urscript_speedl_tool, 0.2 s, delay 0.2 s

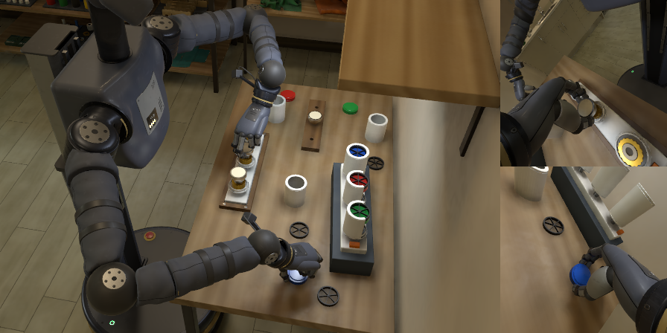R 117 1059 681, 2 100 0, 88 -2 47, 45, tips 15 17 125, 24 76 126, 6 77 125, -10 42 56, -22 42 51. L -10 984 1045, -1 100 -1, 53 2 85, 37, tips 16 -20 124, 24 -73 126, 5 -72 125, -10 -43 56, -22 -42 51. Base. Camera 1075, 0 71 70, 100 0 0

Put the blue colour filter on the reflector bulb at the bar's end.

speedl(in_tool([0.000, 0.000, 0.000, 0.00, 0.00, 0.00]), a=5) # right
rq_move(174) # right
set_thumb([0.000, 0.000, 0.000]) # right
set_index([0.000, 0.000, 0.000]) # right
set_middle([0.000, 0.000, 0.000]) # right
set_ring([0.000, 0.000, 0.000]) # right
set_little([0.000, 0.000, 0.000]) # right
speedl(in_tool([-0.001, -0.001, -0.011, 0.00, 0.00, 0.00]), a=5) # left
rq_move(139) # left
set_thumb([-0.001, 0.016, 0.001]) # left
set_index([-0.001, -0.015, 0.000]) # left
set_middle([-0.001, -0.014, 0.002]) # left
set_ring([0.000, 0.000, 0.000]) # left
set_little([0.000, 0.000, 0.000]) # left
set_base([0.000, 0.000, 0.00])
